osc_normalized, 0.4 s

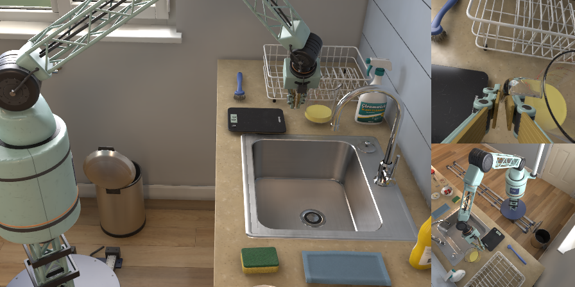R 960 -209 998, 33 39 -86, 82 -57 6, 9. Base. Camera -207 -1402 1954, 46 68 -58, 84 -55 2

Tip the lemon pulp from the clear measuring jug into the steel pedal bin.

[-0.418, 0.182, 0.255, -0.009, 0.011, 0.269, 1.00, 0.000, 0.000, 0.000]
